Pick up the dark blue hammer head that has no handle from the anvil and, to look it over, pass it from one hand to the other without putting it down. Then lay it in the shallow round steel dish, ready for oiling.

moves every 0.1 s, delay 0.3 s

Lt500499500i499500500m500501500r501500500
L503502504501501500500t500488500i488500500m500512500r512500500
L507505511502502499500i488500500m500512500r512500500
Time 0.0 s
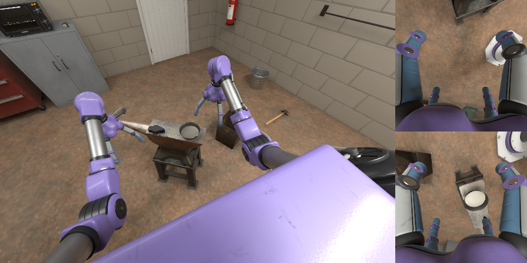C552 R527652412500600500402500478195t500390679i609500679m500609679r391500679 L398661362500600500598500522196t500610679i610500679m500390679r390500679

L511506520502504498500t500489500i489500500m500511500r511500500
L514506529504505498500t500494500i489500500m500511500r511500500
L518505538506507499500t500495500i489500500m500511500r511500500
L521503546508508500500t500495500i489500500m500511500r511500500
L524501552509509500500t500494500i489500500m500511500r511500500
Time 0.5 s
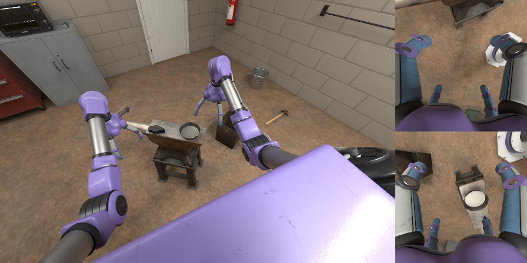C552 R527652412500600500402500478195t500390679i609500679m500609679r391500679 L402663370502600503598497517172t500596679i595500679m500405679r405500679

L526501553510510500500t500493500i490500500m500510500r510500500
L528505552511511501500t500492500i496500500m500504500r504500500
L529513550512510500500t500491500i496500500m500504500r504500500
L529521542512509500500t500501500i499500500m500501500r501500500
L525527532512507500500t500496500i487500499m500513499r513500499
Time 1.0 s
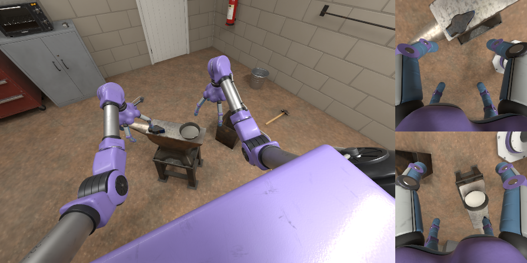C552 R527652412500600500402500478195t500390679i609500679m500609679r391500679 L416665397505599516600496499146t500586679i580500679m500420679r420500679

L521529523510506500500i499500500m500501500r501500500
L516528516509505499500t500496500i498500500m500502500r502500500
L511523510507503499500t500497499i505500500m500495500r495500500
L507519505505502500500t500498500i503500500m500497500r497500500
L504511503504501500500
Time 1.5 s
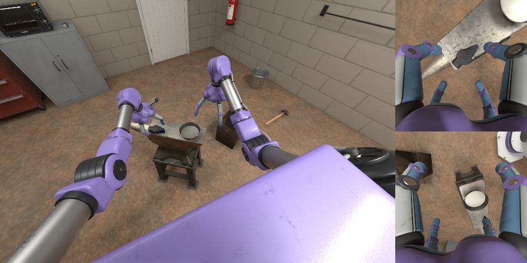C552 R527652412500600500402500478195t500390679i609500679m500609679r391500679 L428678413509595531599496486135t500580679i575500679m500425679r425500679

L502505501
hold
hold
L500501500
L500504500
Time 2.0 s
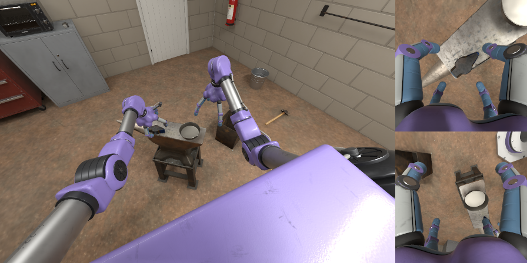C552 R527652412500600500402500478195t500390679i609500679m500609679r391500679 L431683414510593536599496484136t500578679i577500679m500423679r423500679

L501508501501500501500
L501512500502500501500
L501516500502499501500
L501518500502499502500
L501518501503499503500
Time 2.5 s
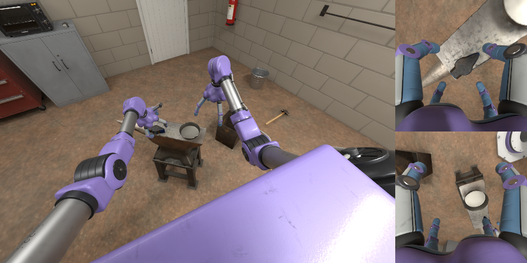C552 R527652412500600500402500478195t500390679i609500679m500609679r391500679 L431686415509592537599497484136t500578679i577500679m500423679r423500679

L502517500503499502500
L501514500503499502500
L500510500
L500508499502500501500
hold
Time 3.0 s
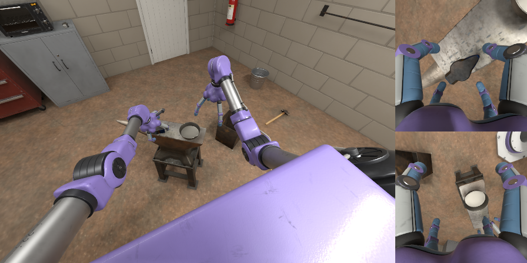C552 R527652412500600500402500478195t500390679i609500679m500609679r391500679 L431695415505591542599501486136t500578679i577500679m500423679r423500679

hold
hold
hold
Lt500494500i494500500m500506500r506500500
Lt500488500i488500500m500512500r512500500
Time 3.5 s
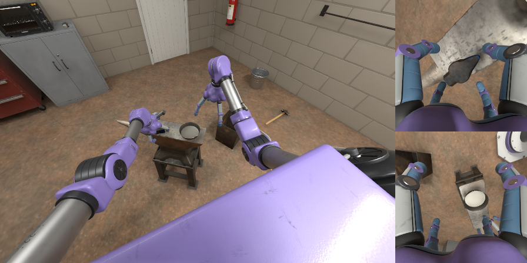C552 R527652412500600500402500478195t500390679i609500679m500609679r391500679 L431697415504590543599502486136t500578679i577500679m500423679r423500679

Li488500500m500512500r512500500
Lt500489500i488500500m500512500r512500500
Lt500488500i488500500m500512500r512500500
Lt500500499i488500500m500502500r512500500
Li488500500m500499500r512500500
Lt500502499i488500500r512500500
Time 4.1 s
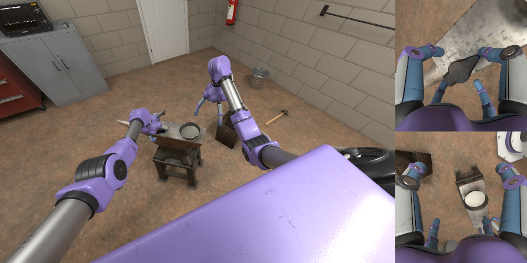C552 R527652412500600500402500478195t500390679i609500679m500609679r391500679 L431697415504590543599502486110t500565680i562500679m500435679r438500679

Li488500500r512500500
Li487500500r513500500
Li487500500r513500500
Li488500500r512500500
Lt500493499i493500496m500511498r508500496
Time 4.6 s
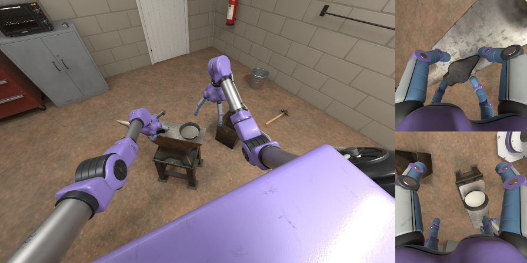C552 R527652412500600500402500478195t500390679i609500679m500609679r391500679 L431697415504590543599502486113t500566679i544500679m500434679r456500679

Lt500492499i493500495m500512498r509500495
Lt500492499i492500495m500512498r510500494
Lt500492499i491500496m500512498r512500495
Lt500491499i490500496m500514498r512500495
Lt500490499i489500496m500515498r513500495
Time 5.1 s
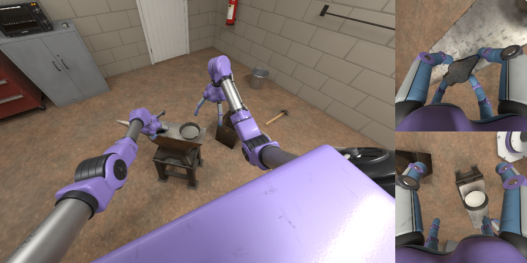C552 R527652412500600500402500478195t500390679i609500679m500609679r391500679 L431697414504590543599502486109t500564679i539500678m500436679r460500678

Li488500495m500516497r514500494
Lt500489498i486500495m500518497r516500494
hold
L500497501500500500500t500487498i485500494m500520496r517500493
L500492502498500498500t500486497i484499493m500521495r519500492
L500484502497501497500t500485497i483499493m500523495
L499475503497501497500t500484497i482500493m501524495
L500474502496501497500t500483496i488501495m503526494r510500497
L499477502497501498500t500478495i491501496m501527493r509502498
L499487500498501499500t500481495i489500496m499518495r516506495
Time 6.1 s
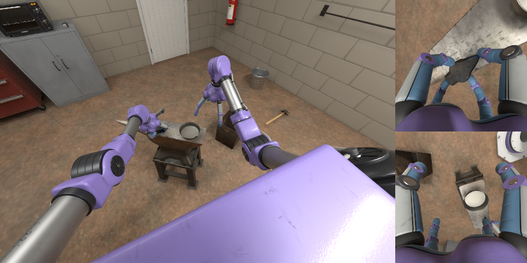C552 R527652412500600500402500478195t500390679i609500679m500609679r391500679 L431693414507592539599499485104t500563678i524499672m500440678r471499674

Lt500489498i487500496m499512497r519500492
Li491500498m499507499r517498492
L499499500t500497500i495500499m500504500r513497493
Lt500493499i497500499m500508499r505499498
Lt500510506i523500511m500485508r477500512
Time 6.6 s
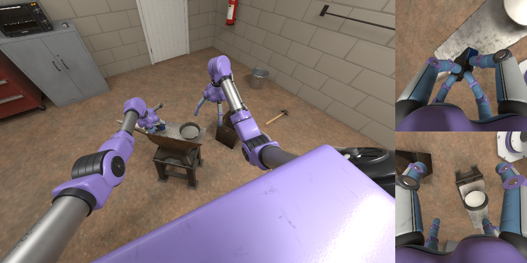C552 R527652412500600500402500478195t500390679i609500679m500609679r391500679 L431686415509593536599496483047t500537673i510500668m500470671r488501669

L500500500t500500506m500496508
Lt500499505m500492506
Lt500491501m500501502
Lt500495500m500503500
Lt500496498i493500497m500508497r507500497
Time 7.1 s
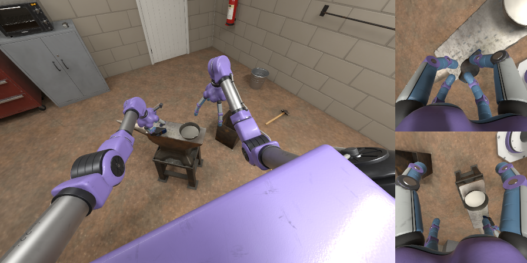C552 R527652412500600500402500478195t500390679i609500679m500609679r391500679 L431686415509593536599496483053t500537679i529500678m500465679r471500678

L500500500500499500500t500504500i500500499m500500499r500500499
L501500499500498499500t500524502i523500502m500478502r477500502
L501500498499496498500t500541502i545500503m500459503r460500503
L501500498499495497500t500534501i545500501m500458501r456500501
L501500498498494496500t500524499m500471499r469500499
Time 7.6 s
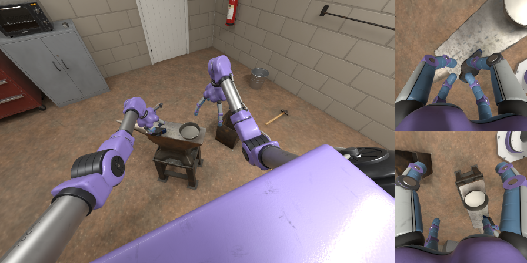C552 R527652412500600500402500478195t500390679i609500679m500609679r391500679 L431686415509593536599496485054t500538679i533500678m500465678r467500678

L502501497498493496500
L502500498498492496500t500506499
L503501496498491495500
L501499497498491495500
L501500496497492495500
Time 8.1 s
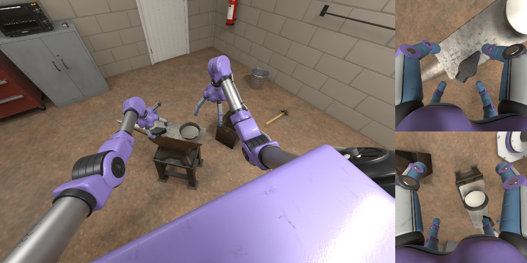C552 R527652412500600500402500478195t500390679i609500679m500609679r391500679 L432686413511593534599489497135t500577679i577500679m500423679r423500679

L502500497497492496500
L502500497498493497500
L502500498498494497500
L501500498499495497500
L500500499499496498500
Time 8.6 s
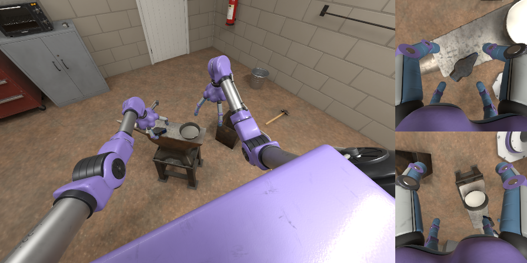C552 R527652412500600500402500478195t500390679i609500679m500609679r391500679 L433686412514594532597481513136t500578679i578500679m500423679r422500679

hold
L500499500499499499500
hold
hold
hold
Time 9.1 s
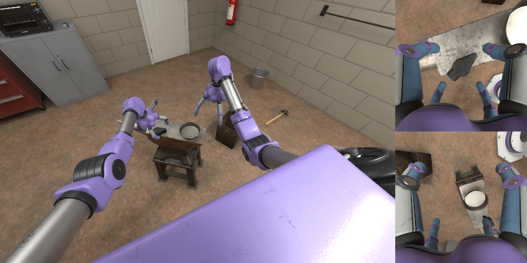C552 R527652412500600500402500478195t500390679i609500679m500609679r391500679 L433686411515594531596478520136t500578679i578500679m500423679r422500679

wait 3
L500503500501500501500
L501506500
L502510499501499501500
L501512500502499502500
L501516499502499503500
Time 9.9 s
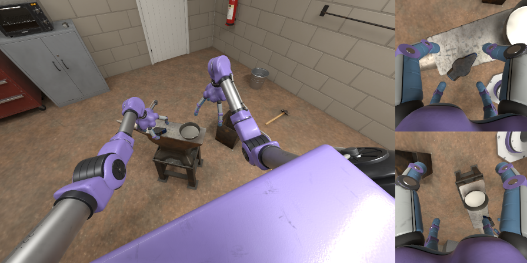C552 R527652412500600500402500478195t500390679i609500679m500609679r391500679 L433687411514594532596479520136t500578679i578500679m500423679r422500679

L500517500502499503500
L500516500503499502500
L500515500503499502500
L501513499502499502500
L500510501502499501500
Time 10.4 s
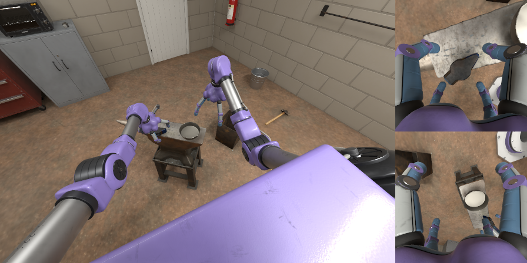C552 R527652412500600500402500478195t500390679i609500679m500609679r391500679 L433695411510593535596482521136t500578679i578500679m500423679r422500679

L500508500502500501500
L499505500502500501500
L501503500
hold
hold
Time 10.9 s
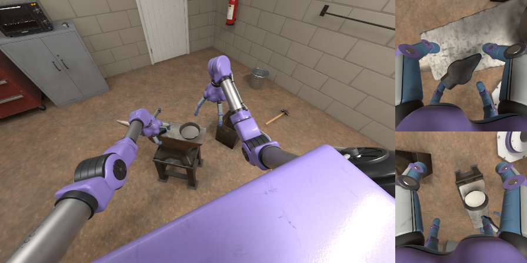C552 R527652412500600500402500478195t500390679i609500679m500609679r391500679 L433700411508592539596483521136t500578679i578500679m500423679r422500679

hold
Lt500494500i494500500m500506500r505500500
Lt500488500i488500500m500512500r511500500
Lt500488500i488500500m500512500r511500500
Lt500488500i488500500m500512500r512500500
Lt500498500i488500500m500512500r512500500
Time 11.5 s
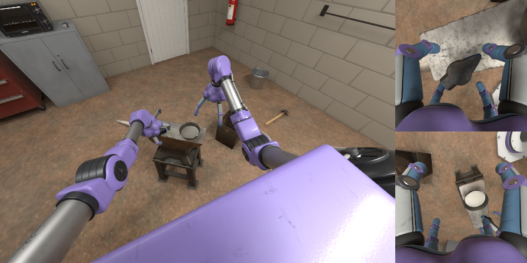C552 R527652412500600500402500478195t500390679i609500679m500609679r391500679 L434700411508592539596483521126t500573679i573500679m500427679r426500679

Lt500502500i488500500m500512500r512500500
Li488500500m500499500r513500500
Li488500500r513500500
L501500500i488500500r513500499
R500500500 Li488500500r513500500
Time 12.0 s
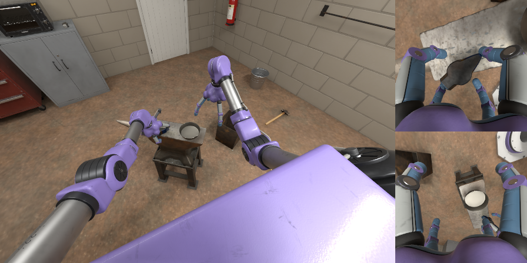C552 R527652412500600500402500478195t500390679i609500679m500609679r391500679 L433700411507592539596483521112t500569679i555500679m500438680r444500679

Li488500500r513500500
Li488500500r512500500
Lt500494499i494500497m500509498r506500497
L500500500t500483497i483500491m500523495r517500491
Lt500475494i472500484m500535490r529500484
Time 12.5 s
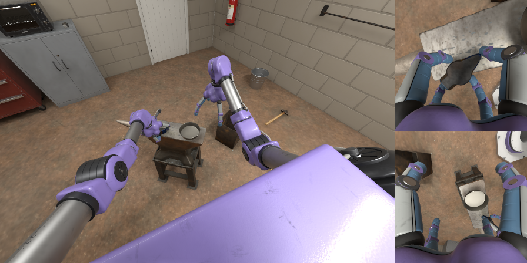C552 R527652412500600500402500478195t500390679i609500679m500609679r391500679 L434700411508592539596483521115t500569679i539500680m500435679r461500680

Lt500473494i469500483m500537489r531500483
Li471500485r529499485
Li478501489m499537489
hold
Li480501490m498538489r527498486
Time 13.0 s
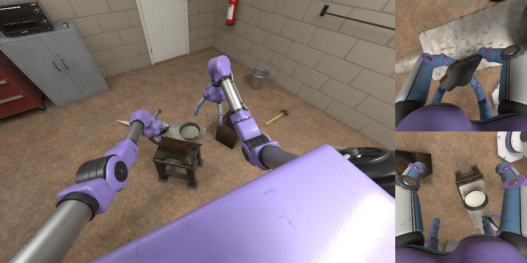C552 R527652412500600500402500478195t500390679i609500679m500609679r391500679 L434701410508592538596483521107t500565678i531499675m501438678r465501677

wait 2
L499498502500500500500
L499495502
L499492502500500500500
L500489502499501500500i481502490m497538488r527497486
L500486504499501500500
L500485505499500499500
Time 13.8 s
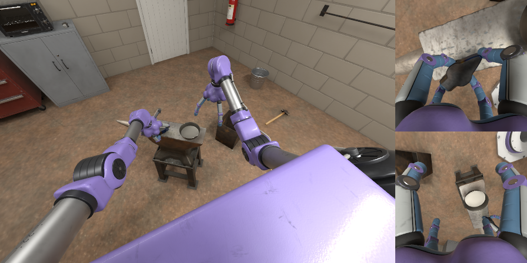C552 R527652412500600500402500478195t500390679i609500679m500609679r391500679 L433700410508592537596483521107t500564678i531499675m500437678r465501677

L500484503
L499482505i481503491m497539488r527497487
L500484504
L500487504
L499489504
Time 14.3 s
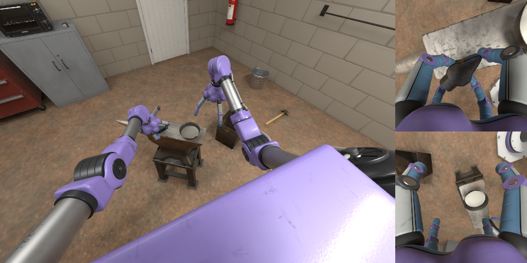C552 R527652412500600500402500478195t500390679i609500679m500609679r391500679 L433694411510593536596482521107t500564678i531499675m500437678r465501677

L499491503
L500493502t500475494i482503492m496539487r526496487
hold
L500497500
hold
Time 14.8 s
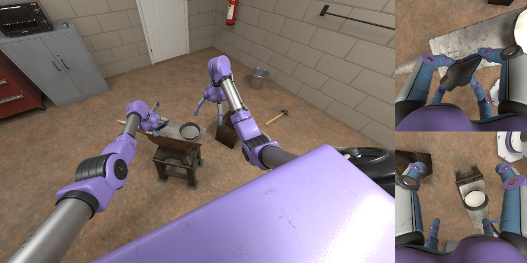C552 R527652412500600500402500478195t500390679i609500679m500609679r391500679 L433690413510593536596482521107t500564678i531499676m500437678r465501677

hold
R499501504502500496500t500506500i494500500m500494500r506500500 L500493500498502501500
R497503509504500492500t500512500i488500500m500488500r512500500 L499488499496503502500i484504492m495539487r527495487
R495503512505500488500t500511500i489500500m500489500r511500500 L498481498495503502500
R496502514506499484500t500509500i489500500m500489500r511500500 L498478497495504502500
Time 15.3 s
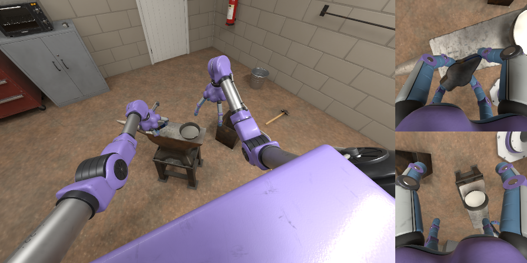C552 R527652412501600500402501478195t500391679i609500679m500609679r391500679 L433689413510593536596482521107t500564678i531499676m500437678r465500677

R497499514507498480500t500506500i489500500m500489500r511500500 L497473498494504502500
R499497513508498476500t500505500i489500500m500489500r511500500 L495469498494504503500
R501492511508498473500t500505500i489500500m500489500r511500500 L495467497495504502500
R502488508508498472500t500507500i489500500m500489500r511500500 L495467497495504501500
R503484506507498472500t500508500i489500500m500489500r511500500 L494467499496503501500i485504493r527494486
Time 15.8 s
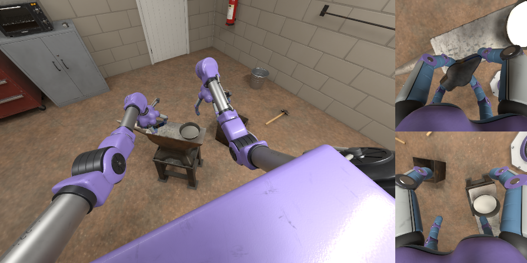C552 R527653420528596510407529478165t500406679i591500679m500591679r409500679 L432680411508596526598488515107t500564678i531499676m500437678r465500677

R504481504506497472500t500509500i489500500m500489500r511500500 L493466500498503500500
R504478503506497471500t500509500i489500500m500489500r511500500 L494467500499503498500
R504476502506497471500t500509500i489500500m500489500r511500500 L493467501500502497500
R503474501506497472500t500509500i488500500m500488500r512500500 L493466502501501497500
R502472499506496472500t500509500i488500500m500488500r512500500 L493466501502501496500i486503494m494539487
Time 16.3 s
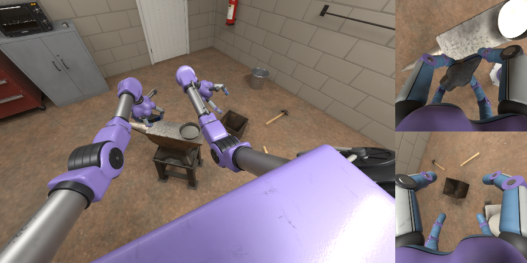C552 R530645424569569521434572480138t500417679i575500679m500575679r425500679 L429664410508598520599490510107t500564678i531500676m500437678r465500677

R500472499506496471500t500510500i495500500m500495500r505500500 L494467501504502495500
R498472499506496471500t500511500i494500500m500494500r506500500 L495468500505502494500
R496472498506496472500t500512500 L496467500506501493500
R494473497506496472500t500502499i494500499m500494499r506500499 L496467499507501493500
R491474497507496472500t500510498i482500496m500482496r518500496 L497467498508502493500
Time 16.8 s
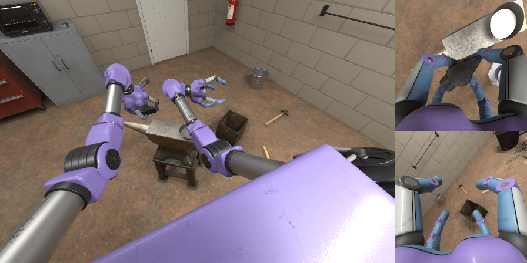C552 R531629425592524531479597485109t500432679i561500679m500561679r439500679 L426648411516596524598482506107t500564678i531500677m500437678r465500677

R489474497507496472500t500504499i495500499m500495499r505500499 L499468497508503492500i488503494
R486476495506496472500t500512498i488500497m500488497r512500497 L501468496509504491500
R484478495506495472500t500499501i509500502m500509502r491500502 L501469495509504491500
R482481494507495472500t500498501 L504470494509504491500
R480484494507495472500 L506471492508505492500
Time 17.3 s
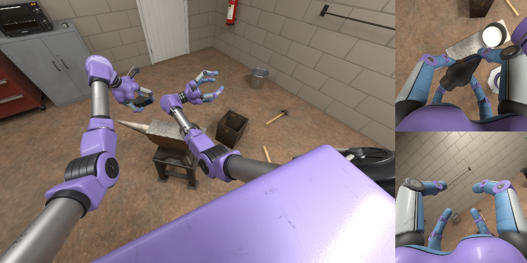C552 R527613424589475537529596495084t500444678i548500677m500548677r452500677 L425631411530588535595468499107t500564678i531500677m500437678r465500677

R477486493507494472500 L507472492508506492500
R476488492507494472500 L509472492508507491500i489503495m494539486r528494486
R474491490507494472500 L511473491507507491500
R472494490507494472500 L513475491506508491500
R471498489507494472500 L515478493504509491500
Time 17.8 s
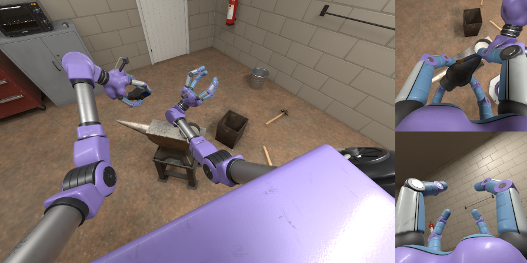C552 R514602421561432540571570509093t500443679i556500679m500556679r444500679 L429616408547576545588455484107t500564678i531499676m500437678r465499677

R470500488508494473500 L517480495503510491500
R470503486508494473500 L518483497501511492500i490504496
R470505486508494472500 L519486498499511493500
R470509485508494472500 L519489500497511494500
R470511485509494473500 L520492502495511495500
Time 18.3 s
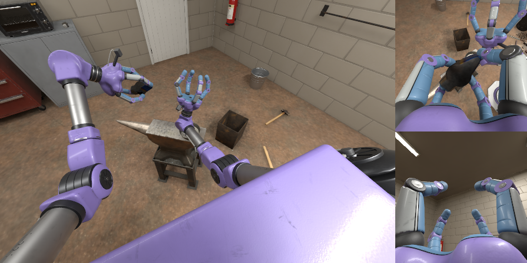C552 R497599415517408535593527524093t500443679i556500679m500556679r444500679 L437605404565563542576444467107t500563678i530499676m500436678r465499677

R471513484509494473500 L520495502494511496500
R472516484509494473500 L519497501494510497500
R476517485509495475500 L517498499494509499500
R479515488509497478500 L514498498494508500500
R484513490507498481500 L512499498495506500500i490503496m493540486
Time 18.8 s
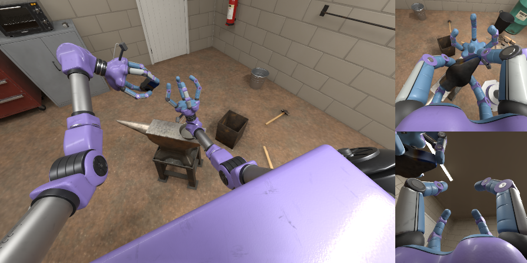C552 R478605407468408522591477534093t500443679i556500679m500556679r444500679 L448602403578559522562434458107t500562678i531499677m500436678r465498677

R488511492506498485500 L510498498496505501500
R491508494505498489500 L507498498497504501500
R494505497504499492500 L504498498498503501500
R497503498502499495500 L501499498
L500497499500500500500
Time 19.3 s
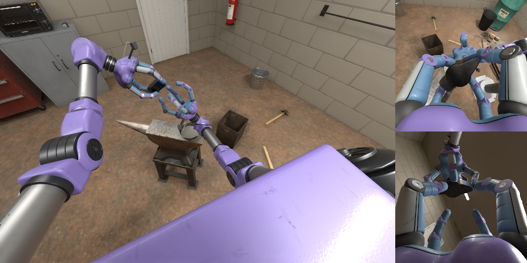C552 R468612401438422509576444533093t500443679i556500679m500556679r444500679 L456602402580560507557430457107t500562678i530498677m499435678r465498677

hold
hold
hold
Lt499478493i491502496m494541486
L501499500
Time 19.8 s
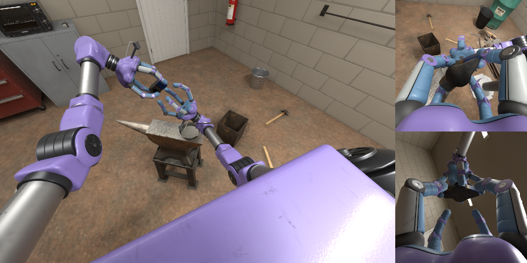C552 R466614400434425507572439533093t500443679i556500679m500556679r444500679 L457602401580560504556429457107t500562678i530498677m499435678r465498677

L504502500
L509506499500500501500
L512509498
L513510498
L511510499
L508508499
L506505499
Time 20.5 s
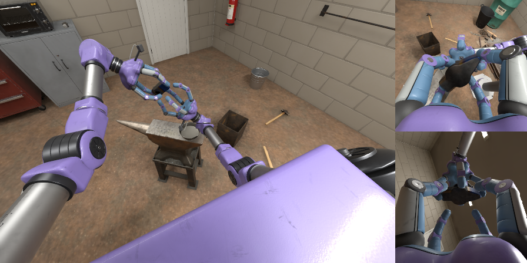C552 R466614400434425507572439533093t500443679i556500679m500556679r444500679 L461607400579561504556429457107t500561677i530498677m500434678r465497677

L504503499
hold
Lt499480494i491502496r528496486
hold
hold
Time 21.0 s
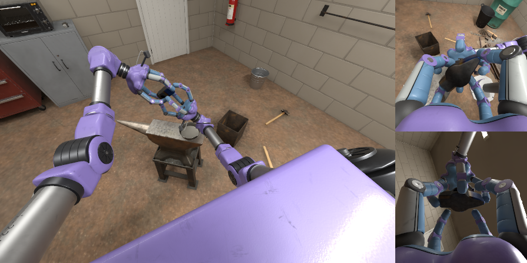C552 R466614400434425507572439533093t500443679i556500679m500556679r444500679 L465611400579561504557429457107t500561677i530498677m500434678r465497677

Rt500512500i488500500m500488500r512500500
hold
Rt500512500i488500500m500488500r512500500
Rt500512500i487500500m500487500r513500500
Rt500512500i488500500m500487500r512500500
Rt500512500i487500500m500487500r513500500
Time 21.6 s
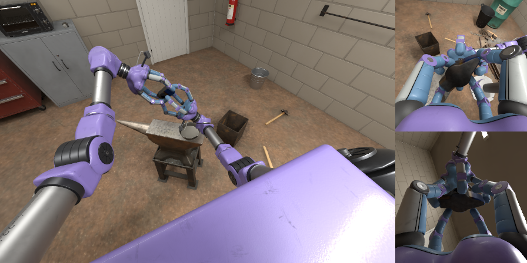C552 R466614400434425507572439533071t500455679i545500679m500546679r455500679 L464611400579561504557430457107t500561677i531498677m500434678r465497677

Rt500504498i495500497m500495497r507499497
Rt500512493i483500491m500483491r520499490
Rt500521487i472500483m500471482r532498481
Rt500523488i470501483m500470483r534499481
Ri471501484m500472484r533498482 Li491501496m495541486
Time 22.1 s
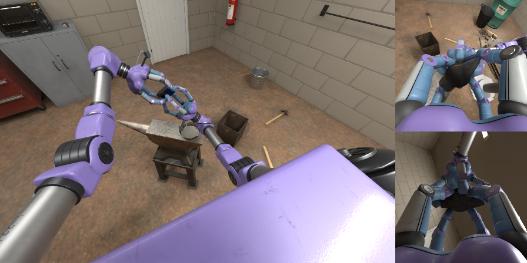C552 R466614400434425507572439533055t500462679i536500679m500536679r462501680 L465611400579561504557430457107t500561677i531498677m500434678r465497677

R501500499m501472485
Ri472502485
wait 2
L499499500t500490498i496500498m497522495r515498494
Rr533496482 Lt500501500i499500500m500501500r501500500
Lt500502500i502500500m500498500r498500500
L499498500t500504500i504501500m500496500r496500500
Lt500511501i518502501m500491500r484501500
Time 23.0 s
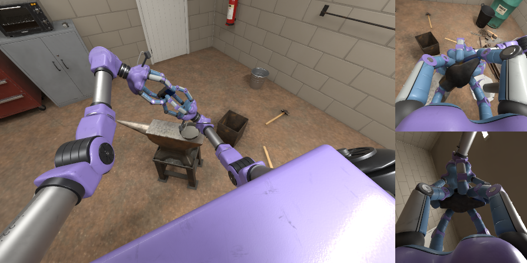C552 R466614400433426507572439533052t500462678i534499677m499535677r462501678 L465611400579561504557430457109t500562677i531497677m500433678r464497678

Lt500522501i544502500m501478500r459502500
Ri473503486m501474486 Lt500525501i553502500m501471499r452502499
Lt500515500i538501500m501483500r467502500
Lt500502500i517501500m500498500r486501500
Lt500496500m500509500
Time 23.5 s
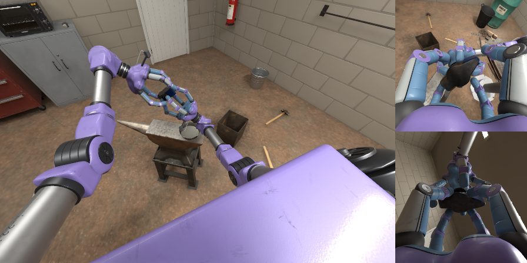C552 R466615400433426507572439533052t500462678i534499677m499534677r462500678 L465610400579561504557430457152t500583679i568499679m500412679r429499679

Lm500510500
Rm502474487r533496482
L497497500
L493492501
L487485501
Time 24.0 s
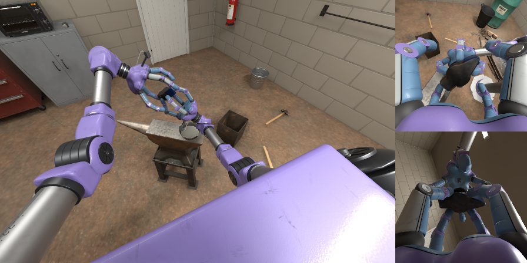C552 R466615400433426507572439533052t500462678i534499677m499534677r462500678 L465611400579561504557430457151t500585679i585500679m500414679r415500679

L482479501
L475475499502501502500
L467472495505503504500
R500495501500501502500m502475487r533495482 L464472493506504506500
R502493503498501506500 L465476492506504506500
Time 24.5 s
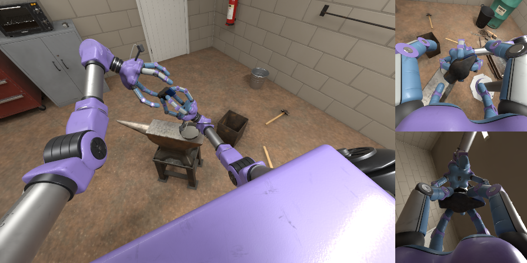C552 R466614400433426507572439533052t500462678i534499677m499534677r462500678 L456602401579562505557431456150t500585679i585500679m500415679r415500679

R504490507495502510500 L470480492506504506500
R506488510493503513500 L475485493506503505500
R509486513492504517500 L481487494504502504500
R513482517490505521500 L486491496503502503500
R515482520489505524500t499524488i474503487m503475488r533494482 L491494498
